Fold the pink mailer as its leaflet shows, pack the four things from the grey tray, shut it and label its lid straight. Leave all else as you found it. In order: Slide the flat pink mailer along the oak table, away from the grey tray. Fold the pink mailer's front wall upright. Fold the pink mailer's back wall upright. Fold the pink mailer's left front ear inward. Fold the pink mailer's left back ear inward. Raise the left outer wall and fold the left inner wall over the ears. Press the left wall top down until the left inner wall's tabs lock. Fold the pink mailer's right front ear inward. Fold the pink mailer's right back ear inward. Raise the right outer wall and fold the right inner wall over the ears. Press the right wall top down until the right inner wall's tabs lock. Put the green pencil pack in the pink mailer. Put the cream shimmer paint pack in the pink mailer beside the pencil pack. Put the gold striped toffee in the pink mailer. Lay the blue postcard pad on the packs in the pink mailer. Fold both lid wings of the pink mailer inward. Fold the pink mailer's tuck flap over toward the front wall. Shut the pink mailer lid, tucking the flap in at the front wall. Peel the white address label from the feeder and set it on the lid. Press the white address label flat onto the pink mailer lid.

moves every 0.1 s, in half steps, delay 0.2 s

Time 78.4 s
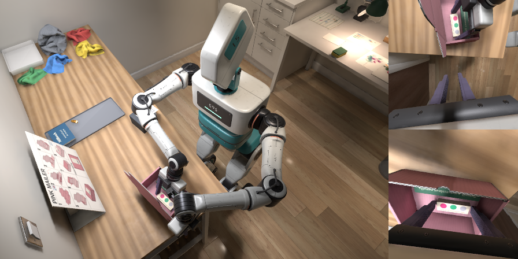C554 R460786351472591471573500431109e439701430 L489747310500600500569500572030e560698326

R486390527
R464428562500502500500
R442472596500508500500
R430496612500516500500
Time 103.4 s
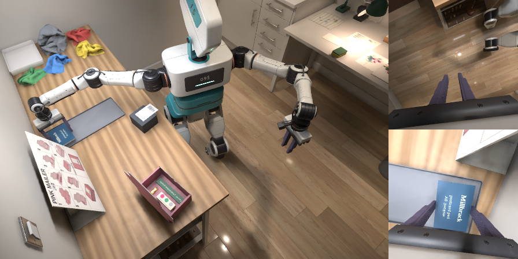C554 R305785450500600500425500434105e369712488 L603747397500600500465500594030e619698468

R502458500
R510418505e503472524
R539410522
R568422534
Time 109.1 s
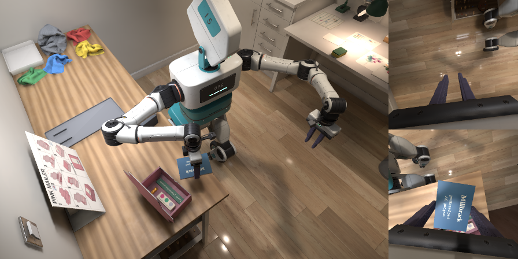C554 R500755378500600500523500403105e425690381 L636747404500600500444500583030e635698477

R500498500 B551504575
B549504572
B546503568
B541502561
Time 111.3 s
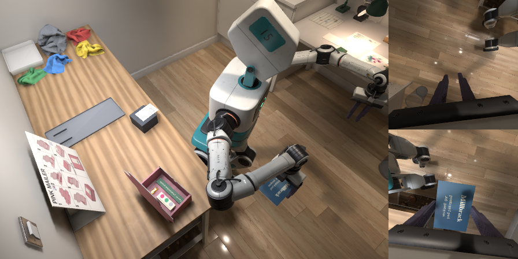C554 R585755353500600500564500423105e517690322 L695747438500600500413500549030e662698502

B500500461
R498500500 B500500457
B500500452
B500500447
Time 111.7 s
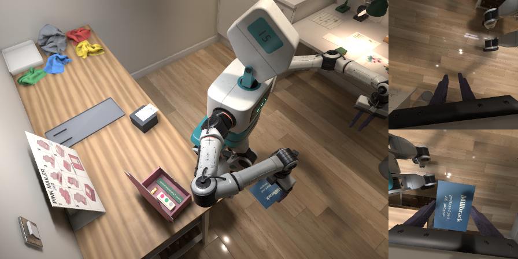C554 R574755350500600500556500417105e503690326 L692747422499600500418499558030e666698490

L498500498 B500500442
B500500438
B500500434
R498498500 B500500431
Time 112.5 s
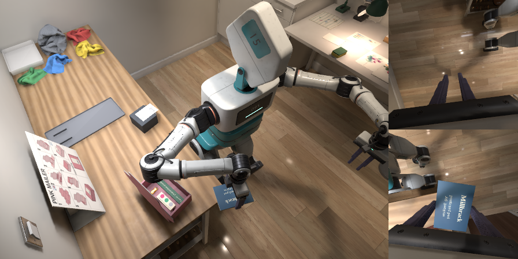C554 R537754346500600500525500403105e458690349 L672747374500600500443499582030e670698443

B500500418
B500500417
B500500416
B500500416
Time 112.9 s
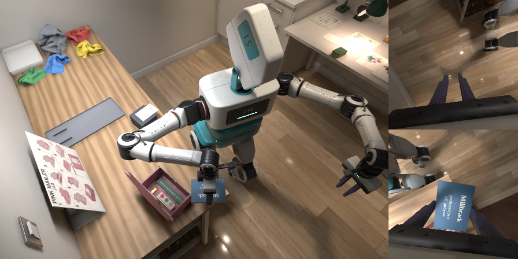C554 R507754351500600500498500400105e435690373 L645747342500600501467499594030e663698413

B500500416
B500500416
B500500416
B500500417
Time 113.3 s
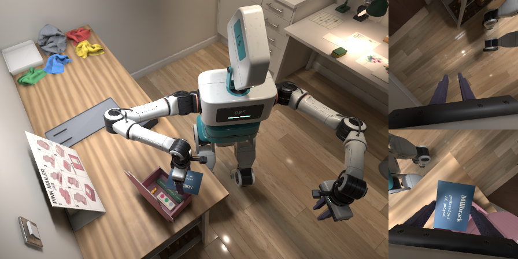C554 R481754364500600500472500404105e417690404 L612747320500600501492499600030e648698383

B500500419
B500500421
B500500423
B500500425
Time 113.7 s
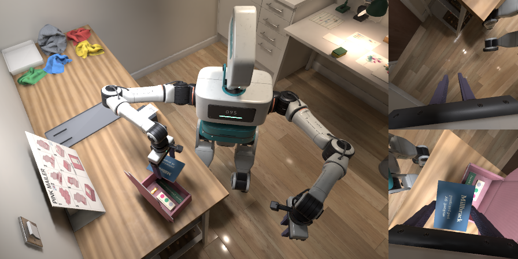C554 R460754383500600500449500414105e408690437 L576747307500600501518499598030e626698359

B500500428
B500500432
B500500435
B500500439
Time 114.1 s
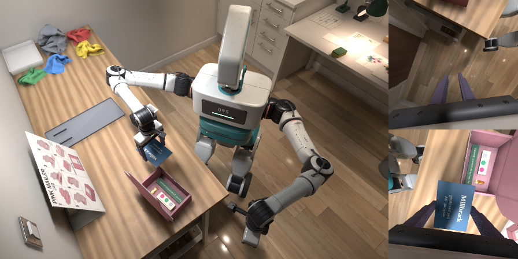C554 R447754401500600500432500426105e408690469 L545747303500600501537499593030e602698343

B500500443
B500500448
B500500453
B500500458
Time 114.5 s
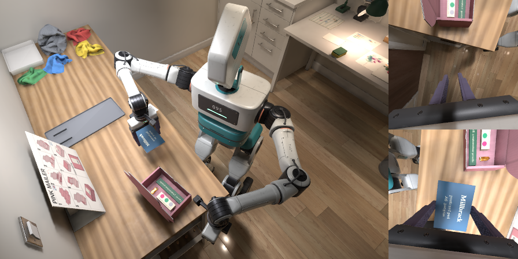C554 R438754423500600500418500443105e413690494 L512747306500600501556499583030e579698334

R500500498 L502500498 B500500463
B500500468
B500500473
B500500479
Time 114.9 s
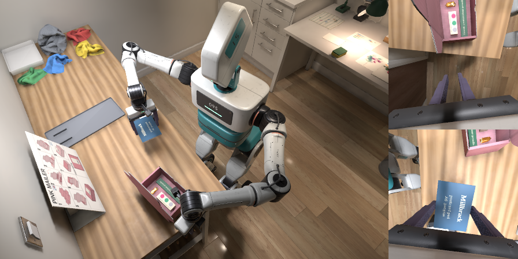C554 R434755437500600500411500454105e419690511 L493747312500600500567499574030e563698330

B500500485
R500498498 L502500500 B500500491
hold
hold
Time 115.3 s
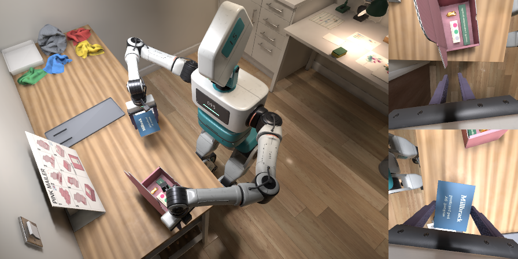C554 R433755445500600500408500460105e423690519 L483747315500600500572499570030e554698329

hold
hold
R510502461500494502500
R521506421498488502500
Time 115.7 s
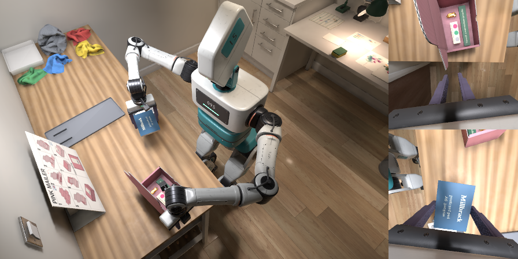C554 R433754445500600500408500461105e423690519 L483747316500600500572500569030e554698329

R528508392498484504500
R531508382496482504500e489472378
R533510376494480504500e501476374
R533510374494480504500e509484377
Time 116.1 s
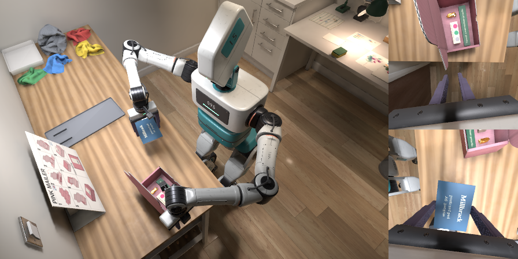C554 R437756431498600500411498454105e420686503 L482747316500600500572500569030e554698329

R533510374496480504500e517494377
R533508374494480504500e525500384
R535508374494480504500e535504388
R535510374494480502500
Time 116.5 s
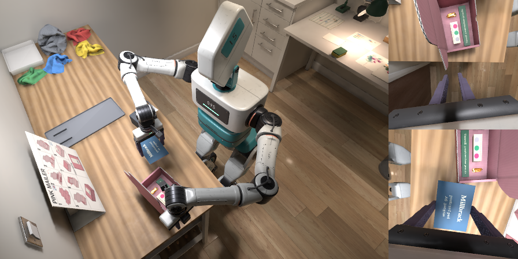C554 R445758404495600498419495441105e422682475 L482747316500600500572500569030e554698329

R535512374494482502500
R535512378494486504500
R534510392
R527508410
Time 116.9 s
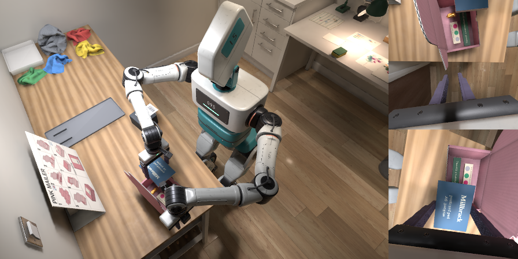C554 R453760376494600495429492430105e432685450 L482747316500600500572500569030e554698329

R513504447498498500500
R503500482
hold
hold
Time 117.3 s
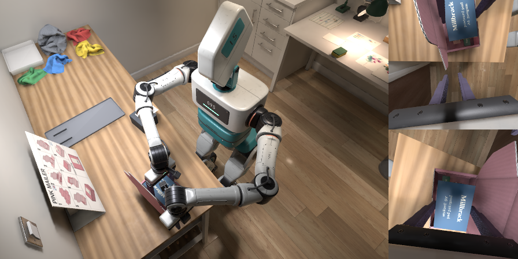C554 R459762358493600494431490428105e444690434 L483747316500600500572500569030e554698329

hold
hold
R498532502
R496566502
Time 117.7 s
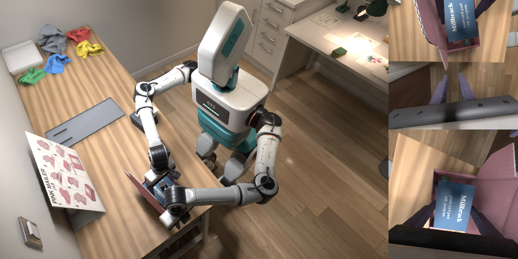C554 R459762357493599493432490428105e444690435 L482747316500600500572500569030e554698329

R498582502
R500574500
R500556500
R500534500498500500510
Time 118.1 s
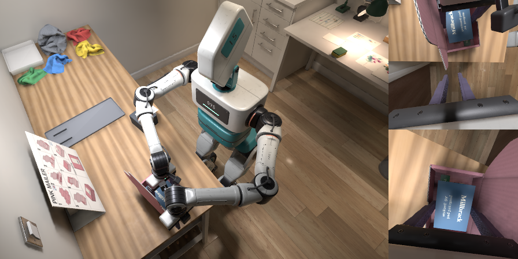C554 R458776358493600493432490428105e443695434 L482747316500600500572500569030e554698329

R500516500498500500503
hold
hold
hold
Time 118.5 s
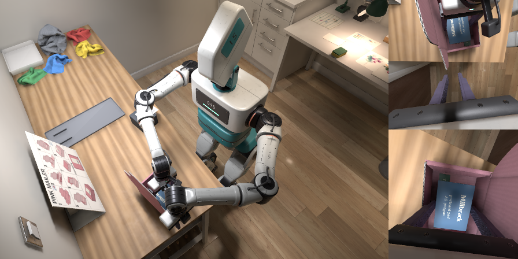C554 R458783358493599492432489428110e442700433 L482747316500600500572500569030e554698329

hold
hold
R504464504
R507426510500500500460
R503400522502502500460
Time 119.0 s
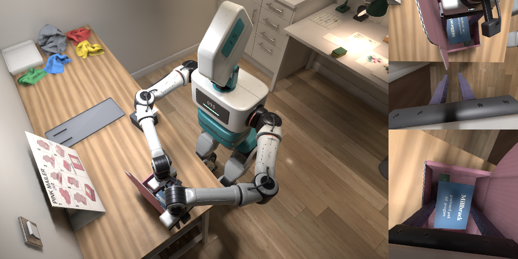C554 R458782358493599492432489428108e442700433 L482747316500600500572500569030e554698329

R494394532502502500460e488434535
R473402550
R456416567502500498460
R444424575504500496467
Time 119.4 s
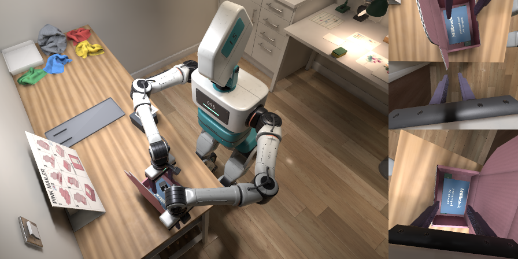C554 R458760363492599492431489428075e440688438 L482747316500600501572500569030e554698329

R440428576508500496500 L500500500500500500504
R434432568508498494500 L498500496500498500500
R427438548508498494500 L496500494500496500500
R424462502508500494500 L494500494
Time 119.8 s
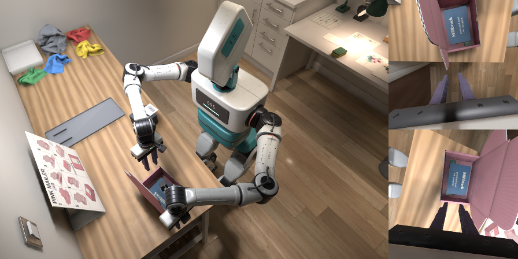C554 R446743379495600495431493428035e432679454 L482747316500600501572500569030e554698329

R427488454508500496500 L494500494498496500500
R436504436506500498500 L496500492
R446508437 L496500494500496500500
R457506448 L496500496
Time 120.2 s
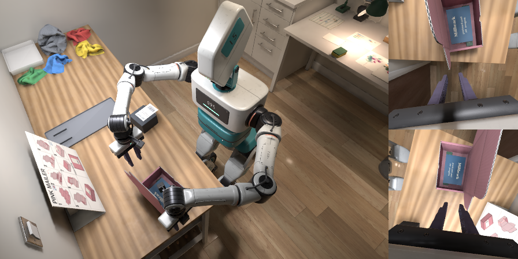C554 R430736377500600499431500427035e432680454 L481747314500600500570500572034e553698329

R478506471500500502500 L496500498
hold
R498502498
hold
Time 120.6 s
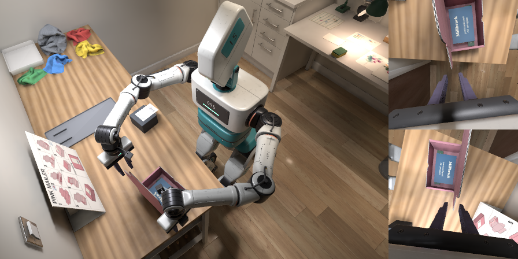C554 R423737369501600500431501427035e440684440 L480747314500600500569500573034e552698330

hold
R500512498500500500500 L491500511
R500526496 L479500521
R502532496 L473500526500498500500
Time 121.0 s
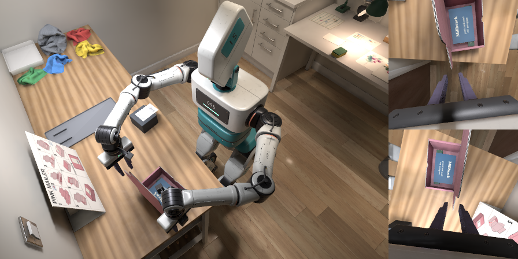C554 R423738368500600500431500427035e440684440 L480747314500600500569500573034e551698330

R502532498500500500486 L473500526500498500486
R502530498 L473500526
R502528498500498500466 L475500523500500500466
R502518498 L485500515
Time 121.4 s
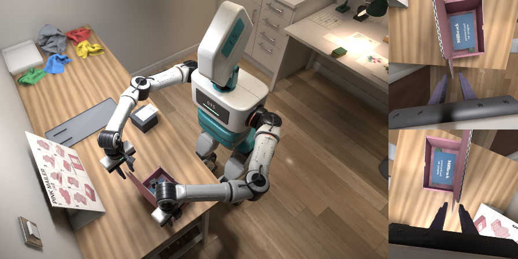C554 R423744368500600500431500427034e439687440 L475747319500600500568500573034e547698331

hold
hold
R502506498500502500500 L500502498500498500500
R504506502500516500500 L504502502500484500500
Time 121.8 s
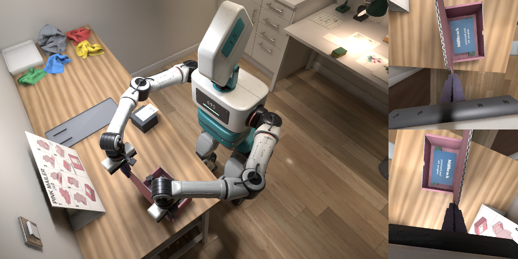C554 R423747368500600500432500427002e438688440 L472747322500600500568500573002e544697333

R508506504500532500500 L506502506500468500500
R514506507500552500500 L509502512500448500500
R519506509500568500500 L509502517500432500500
R524506507500580500500e495484514 L507502522500420500500
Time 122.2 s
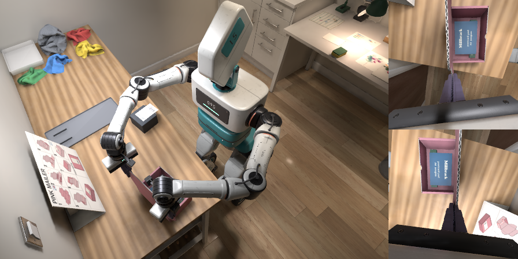C554 R424747369500600500420500439002e437688441 L473747323501600500555500583002e545697332

R528506504500590498500e499482510 L503502524500410500500
R532506500500594498500 L500502526500406500500
R532506496502592498500 L496500526500408500500
R530504492502590498500 L491500525502412500500
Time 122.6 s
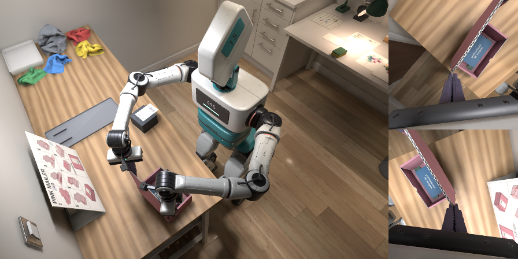C554 R429747370500600500400500497002e436684445 L474747329500600500496500600002e547698331

R527506490500584500500 L489500523502416500500
R522506493498568502500 L491502519498430502500
R520508497494552504500 L495504516494448506500
R518514507485530513500 L507510516487470515500
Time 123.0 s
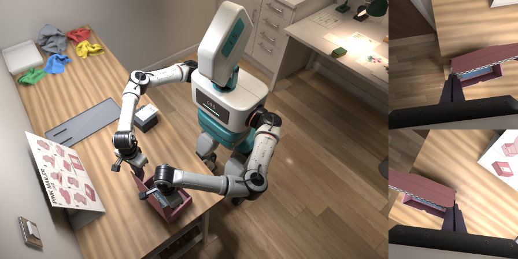C554 R435747369499600499418500557002e438682444 L472747334500600499438500578002e546697332

R521518517477510521500 L517514519477490523500
R521526525470502528500 L523520521470498528500
R524532527466502532500 L525526523466500532500
R522534527468502532500e502460542 L525530525466500532500
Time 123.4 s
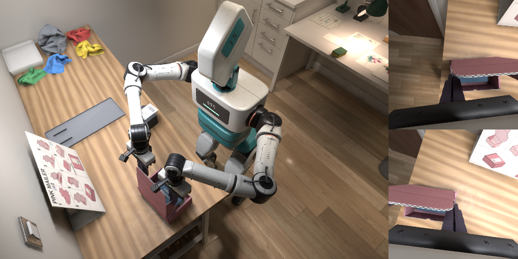C554 R439749370486598485429500571002e435676451 L474750338486598485425499566002e553698329

R519534525472500528500 L521530521470498528500
R515526519479500519500 L513522515479498519516e518510495
L506510508e508500498
L502502500500500500500
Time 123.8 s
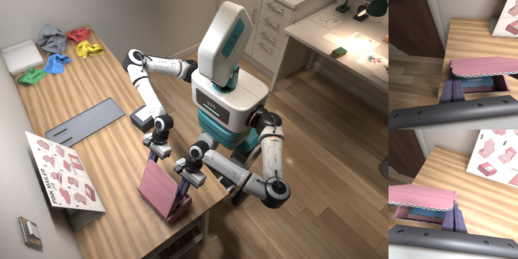C554 R443754375465586463429501570002e434668461 L478755343466586463425498566002e564702326

R500506502
R500506502
hold
L502500504
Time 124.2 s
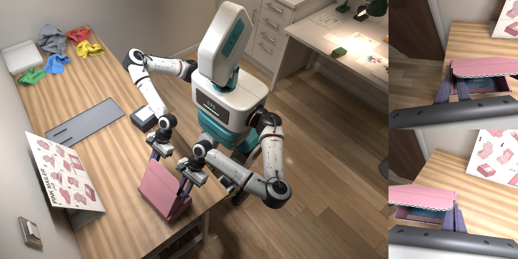C554 R444755376462583460429502570002e435667461 L479756343463584460425498566018e566702326

L509498510
L517492519
L526488529
L529486522524496505512
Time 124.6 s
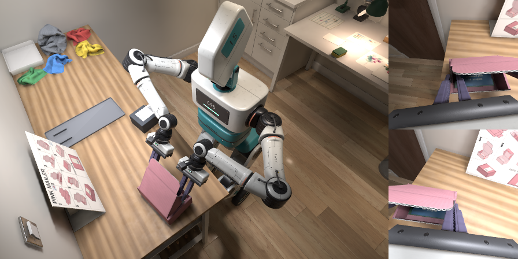C554 R444755376462583460429502570002e435667461 L480756344463584460425498566018e566702326

L530482500569488512500
L529478484599484518500
L525472481607484522500
L515466483607482522500
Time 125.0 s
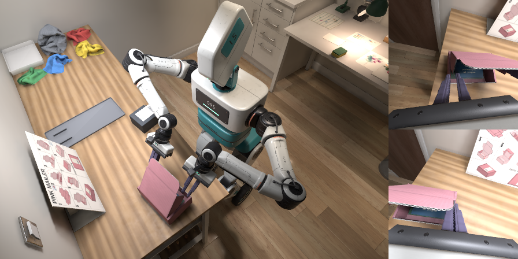C554 R444755376462583459429502570002e435667461 L487752348459590487422473557021e578704326

L505460486607482522500
L497458488607482522500
L488460493607482522500e512538507
L478460497605482522500e498544504
